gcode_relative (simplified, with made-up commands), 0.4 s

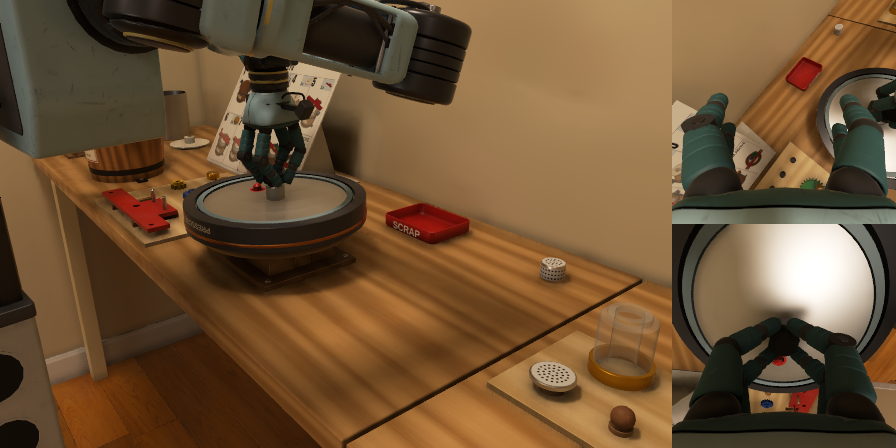R 343 2 942, 0 0 -100, -100 -5 0, 5, tips 19 -10 130, 19 11 130, -19 14 131, -19 -16 131. L 486 142 1093, 53 -57 -63, -82 -52 -22, 112, tips 19 66 131, 19 -66 131, -19 -66 131, -19 66 131. Base. Camera -185 -729 1202, 62 69 -36, 74 -67 -2

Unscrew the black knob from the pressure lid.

T1 G91 G1 X-0.6 Y0.1 Z0.0 A-0.4 B0.4 C47.6 S0.0
T1 M100 (thumb) -0.3 4.9 -2.8
T1 M100 (index) 0.0 -7.2 -5.6
T1 M100 (middle) 0.0 -6.6 -4.2
T1 M100 (ring) 0.0 7.2 -5.1
